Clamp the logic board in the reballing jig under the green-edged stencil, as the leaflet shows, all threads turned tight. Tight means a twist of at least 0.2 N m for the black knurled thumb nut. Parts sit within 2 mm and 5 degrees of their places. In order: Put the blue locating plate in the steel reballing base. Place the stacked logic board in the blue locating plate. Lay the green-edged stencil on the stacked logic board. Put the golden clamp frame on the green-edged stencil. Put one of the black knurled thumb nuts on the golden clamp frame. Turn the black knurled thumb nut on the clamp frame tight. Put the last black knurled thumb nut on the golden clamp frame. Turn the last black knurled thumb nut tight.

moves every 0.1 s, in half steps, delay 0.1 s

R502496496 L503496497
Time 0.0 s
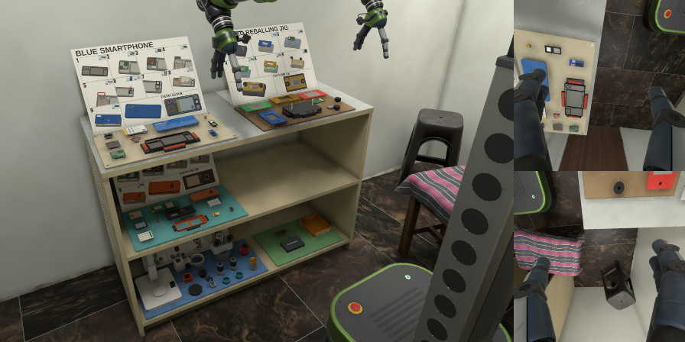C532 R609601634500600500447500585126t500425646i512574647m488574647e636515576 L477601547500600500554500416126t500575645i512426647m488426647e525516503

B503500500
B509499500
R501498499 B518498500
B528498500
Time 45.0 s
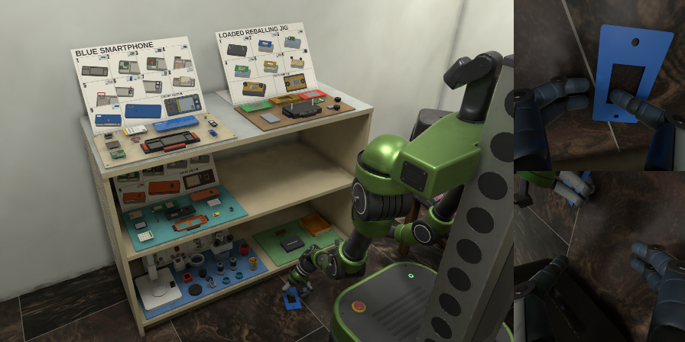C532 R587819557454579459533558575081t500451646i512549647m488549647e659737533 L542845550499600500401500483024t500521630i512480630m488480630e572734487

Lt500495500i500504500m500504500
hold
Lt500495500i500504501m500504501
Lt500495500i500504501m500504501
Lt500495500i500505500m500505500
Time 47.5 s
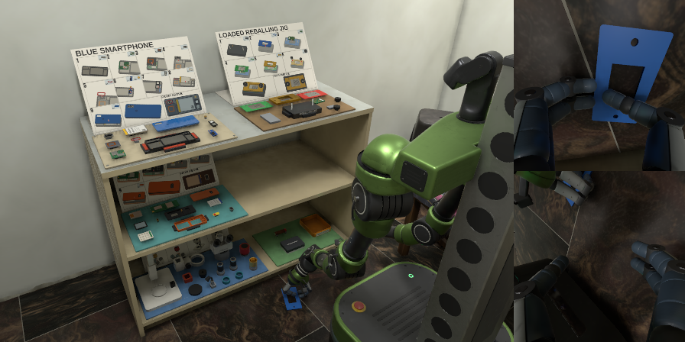C532 R587819557454579459533558575081t500451646i512549647m488549647e659737533 L542845550500600500401500483007t500512628i512489630m488489630e572734487

L500494497
L500492500
L500490503
L500488503t500493497i500505497m500505497
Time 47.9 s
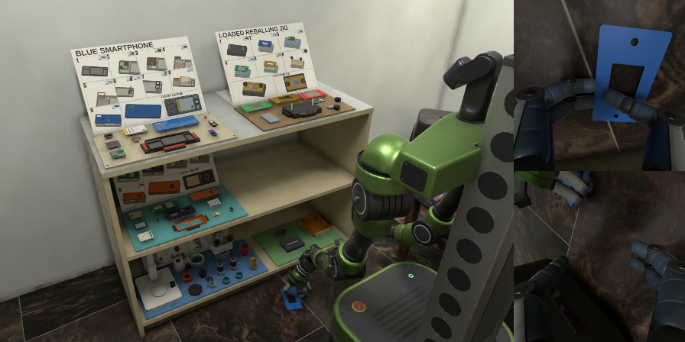C532 R587819557454579459533558575081t500451646i512549647m488549647e659737533 L542844549500600500401500483006t500512628i512489630m488489630e572735486

L500488500
L500490500
L500492500
hold
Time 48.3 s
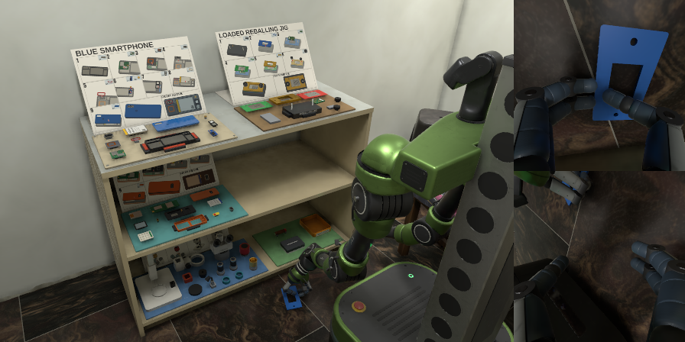C532 R587819557454579459533558575081t500451646i512549647m488549647e659737533 L542842549500600500401500483006t500512629i512489630m488489630e573735484

hold
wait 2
L500494500
L500488497500500497500
L500480494499500496500t500492495i500505498
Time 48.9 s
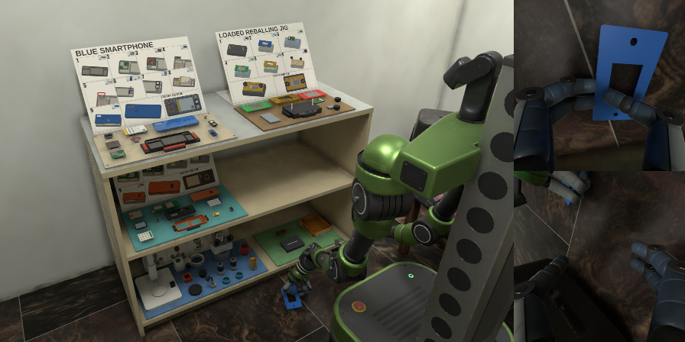C532 R587819557454579459533558575081t500451646i512549647m488549647e659737533 L542841550500600500401500483006t500512629i512489630m488489630e573736483

L499474490497496491500
L499468487496490487500
L498464480492484480500
L501462475491480473500
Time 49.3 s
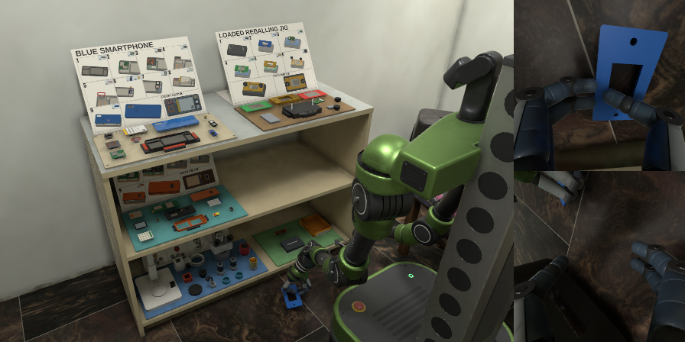C532 R587819557454579459533558575081t500451646i512549647m488549647e659737533 L542837547507600498403506479006t500512629i512489630m488489630e573737479

L502462473491480467500
L504464472493478463500
L505470473494478462500
L506472475497480459500
